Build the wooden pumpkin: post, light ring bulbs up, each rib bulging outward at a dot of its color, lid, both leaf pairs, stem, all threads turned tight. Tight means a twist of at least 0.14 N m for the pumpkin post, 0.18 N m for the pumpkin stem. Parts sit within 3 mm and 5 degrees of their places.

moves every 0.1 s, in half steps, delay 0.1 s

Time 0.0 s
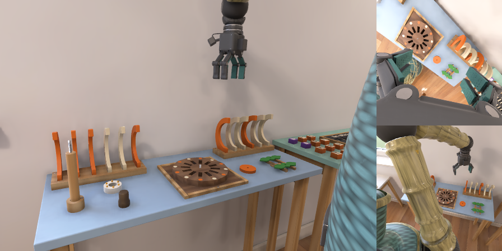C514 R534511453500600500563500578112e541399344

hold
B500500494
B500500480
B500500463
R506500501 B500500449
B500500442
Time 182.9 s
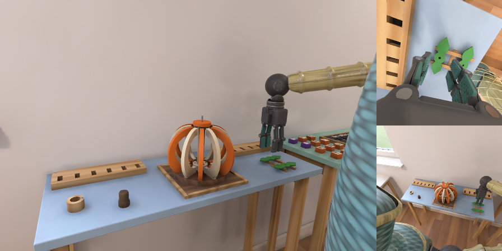C514 R582575462500600499547499412046e691494420

hold
hold
R498498499501500498500
R498502499
R496512498
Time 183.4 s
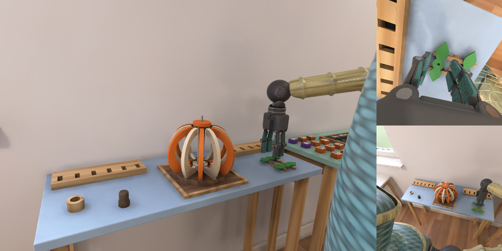C514 R583578462500600500546500411046e692496420

R494520498500502500500
R496518500
R498512499
R499506497
hold
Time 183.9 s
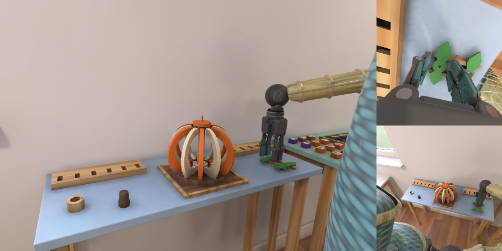C514 R582583462500600500545500411046e691495421

hold
R500500500500500500460
R500500500500500500460
R498498499500500500460
R499500497500500500490
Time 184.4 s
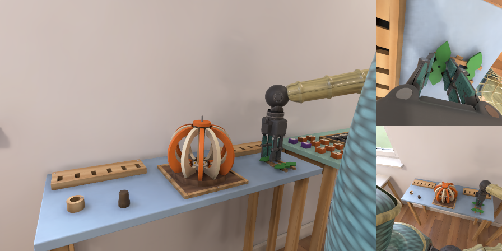C514 R582583462500600500545500411031e691495421

R501500498500500500490
R500498500500500500490
hold
hold
R499500497
hold
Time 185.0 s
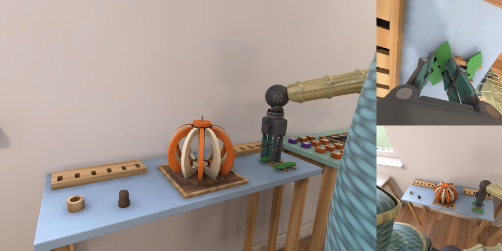C514 R582583462500600500545500411031e691495421

hold
R494462498500494500500
R485422494500482500500
R466400483500454500500
R448398473499428497500e468456514
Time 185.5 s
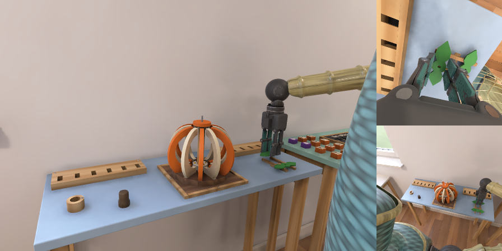C514 R581575462499600500551500414031e691493421

R431402468499414497500
R420410464498408499500
R411416458500404500500e435438524
R408424456499406502500e431446525
R406432455497406501500e424446524
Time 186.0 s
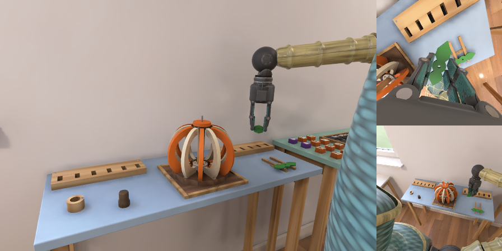C514 R562549453500600501597500478031e678478426

R404436455497406501500e416448523
R399440452499406502500e413454521
R397446451499406502500e411460521
R395454451499404502500e402464521
R392464452499408502500e402472521
